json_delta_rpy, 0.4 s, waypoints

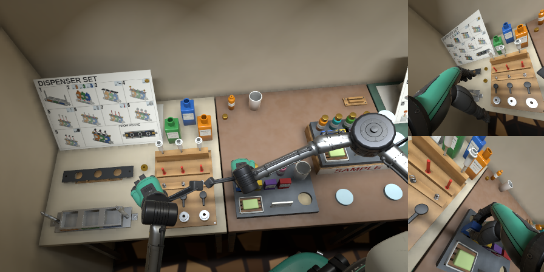R 503 35 78, -17 -1 -99, 87 -46 -14, 13, tips 15 33 124, 23 61 125, 6 61 125, -10 43 56, -22 42 51. L 538 296 241, 1 1 -100, -100 0 -1, 96, tips 15 12 123, 21 -106 124, 4 -106 125, -13 -107 122, -28 -104 102. Base. Camera 216 294 1056, 45 -23 -87, -53 -84 -6

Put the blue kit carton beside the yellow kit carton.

{"right": {"position": {"x": -6.4, "y": -0.2, "z": -6.6}, "rotation": {"roll": 0.2, "pitch": -5.3, "yaw": 0.0}, "grip": 0.00, "thumb": {"thumb_x": 0.1, "thumb_y": 10.0, "thumb_z": -3.0}, "index": {"index_x": 0.0, "index_y": -6.0, "index_z": -1.0}, "middle": {"middle_x": 0.0, "middle_y": -4.1, "middle_z": -2.0}, "ring": {"ring_x": -0.2, "ring_y": -0.2, "ring_z": -0.1}, "little": {"little_x": 0.5, "little_y": -0.4, "little_z": 0.2}}, "left": {"position": {"x": 0.0, "y": -0.1, "z": 0.0}}}
